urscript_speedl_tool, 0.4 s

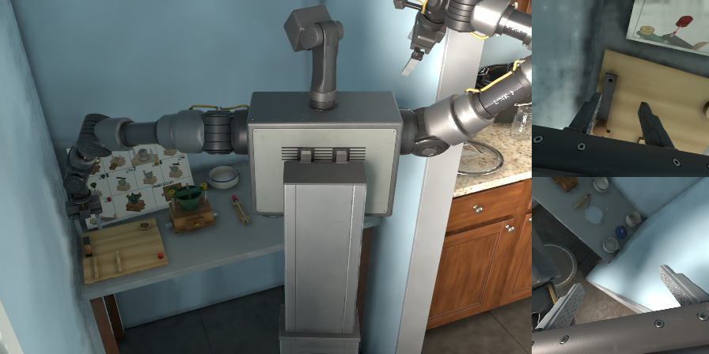R 355 487 1300, -17 83 53, 27 -48 84, 110. L -645 1136 1424, 0 100 0, 93 0 37, 54. Base. Camera 1201, -2 55 84, 100 3 0

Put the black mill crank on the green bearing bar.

speedl(in_tool([0.000, 0.000, 0.000, 0.00, 0.00, 0.00]), a=5) # right
rq_move(0) # right
speedl(in_tool([0.001, -0.019, 0.038, 0.05, -0.01, 0.00]), a=5) # left
rq_move(129) # left
set_base([0.000, 0.000, 0.000])
